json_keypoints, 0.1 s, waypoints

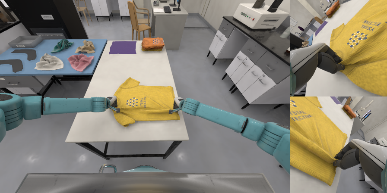R 490 -201 832, 0 -1 -100, 100 -3 0, 0, tips 14 36 125, 21 49 125, 7 50 125. L 503 200 832, 0 0 -100, -100 3 0, 0, tips 15 -34 125, 21 -49 125, 6 -50 126. Base. Head 0 52. Camera 116 0 1446, 62 0 -79, 0 -100 0
{"right": {"points": [490.0, -200.2, 951.8, 480.5, -200.5, 831.8, 500.4, -201.2, 831.8], "thumb": [13.8, 36.0, 124.7], "index": [21.4, 48.6, 125.1], "middle": [7.2, 49.5, 125.3]}, "left": {"points": [502.1, 200.8, 952.3, 492.5, 200.6, 832.3, 512.5, 199.9, 832.4], "thumb": [15.2, -34.2, 124.7], "index": [21.1, -48.6, 125.1], "middle": [6.3, -49.8, 125.6]}, "base": [0.0, 0.0, 0.000], "head": [0.000, 0.906]}

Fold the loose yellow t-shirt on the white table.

{"right": {"points": [489.3, -201.2, 983.8, 479.5, -201.5, 863.8, 499.7, -202.2, 863.8], "thumb": [19.8, 72.8, 105.9], "index": [18.3, 25.4, 113.1], "middle": [4.7, 37.8, 119.0]}, "left": {"points": [501.2, 201.7, 984.3, 491.7, 201.6, 864.3, 511.7, 200.9, 864.4], "thumb": [19.8, -70.6, 107.1], "index": [18.1, -24.8, 112.5], "middle": [4.9, -37.3, 118.5]}, "base": [-0.1, -0.4, 0.000], "head": [-0.002, 0.906]}
